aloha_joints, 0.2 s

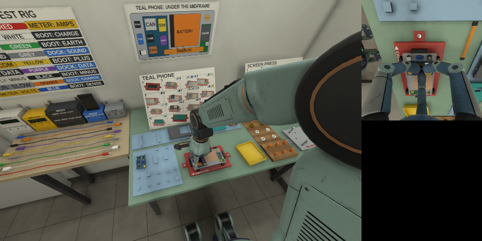R joints -7 4 126 -2 39 39, 340 43 842, -1 0 -100, 86 -51 -1, 10, tips 0 -13 133, 10 6 133, -12 7 134. Torso joints 145. Base. Head -14 46. Camera 62 190 1396, 68 -17 -72, -25 -97 0
[-0.119, 0.072, 2.203, -0.031, 0.674, 0.672, 0.07, 0.000, -0.013, 0.133, 0.010, 0.006, 0.133, -0.012, 0.007, 0.134, 0.145, 0.000, 0.000, 0.000, -0.248, 0.798]

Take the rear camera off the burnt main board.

[-0.101, 0.111, 2.108, -0.024, 0.730, 0.649, 0.00, 0.000, -0.001, 0.125, -0.006, -0.003, 0.119, 0.005, -0.003, 0.119, 0.145, 0.000, 0.000, 0.000, -0.249, 0.798]
